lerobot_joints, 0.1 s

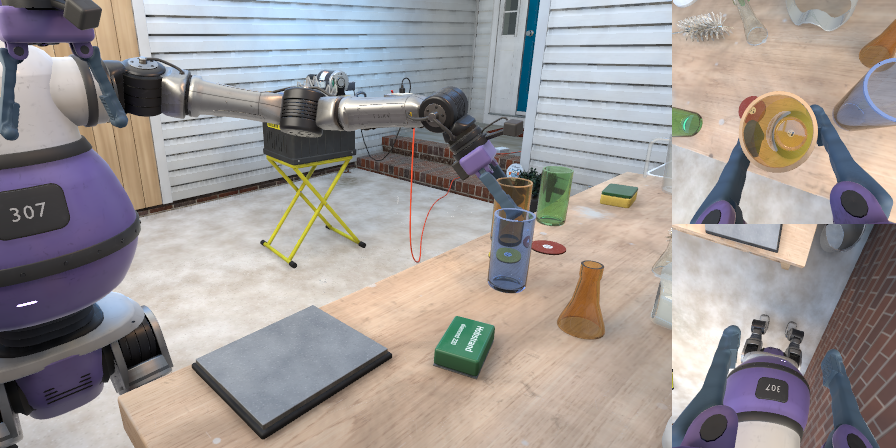R joints 118 5 -90 78 -63 97 -105, 444 33 1178, 0 0 -100, 0 -100 0, 100. L joints 68 57 -53 50 -122 57 -163, 663 670 987, 58 28 -77, 43 -90 0, 59. Torso joints 245. Camera 1073 -84 1258, -72 60 -36, 64 76 -2
{"right_j1.pos": 117.7, "right_j2.pos": 4.7, "right_j3.pos": -90.3, "right_j4.pos": 77.7, "right_j5.pos": -63.3, "right_j6.pos": 97.5, "right_j7.pos": -105.3, "right_grip.pos": 100, "left_j1.pos": 67.7, "left_j2.pos": 57.1, "left_j3.pos": -52.7, "left_j4.pos": 50.5, "left_j5.pos": -121.6, "left_j6.pos": 57.3, "left_j7.pos": -163.3, "left_grip.pos": 59, "t1.pos": 245.4}

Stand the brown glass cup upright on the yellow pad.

{"right_j1.pos": 117.7, "right_j2.pos": 4.8, "right_j3.pos": -90.3, "right_j4.pos": 77.7, "right_j5.pos": -63.3, "right_j6.pos": 97.5, "right_j7.pos": -105.3, "right_grip.pos": 100, "left_j1.pos": 67.2, "left_j2.pos": 57.2, "left_j3.pos": -52.8, "left_j4.pos": 50.7, "left_j5.pos": -121.6, "left_j6.pos": 56.9, "left_j7.pos": -163.1, "left_grip.pos": 50, "t1.pos": 245.4}
